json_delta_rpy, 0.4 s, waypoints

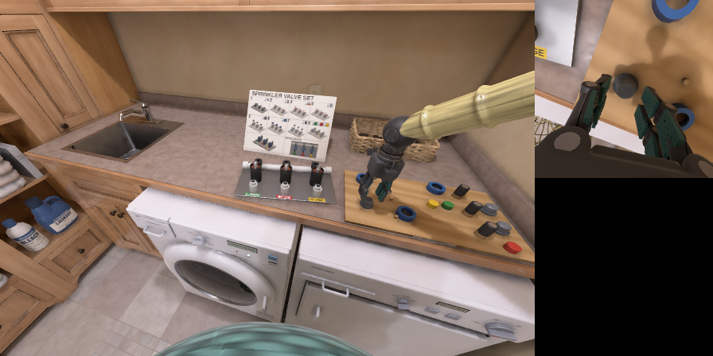R 653 -307 79, -1 0 -100, -1 -100 0, 47. Base. Camera 135 7 558, 76 7 -65, 10 -100 0

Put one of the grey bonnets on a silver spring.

{"arm": {"position": {"x": 3.6, "y": -2.0, "z": -36.1}}}
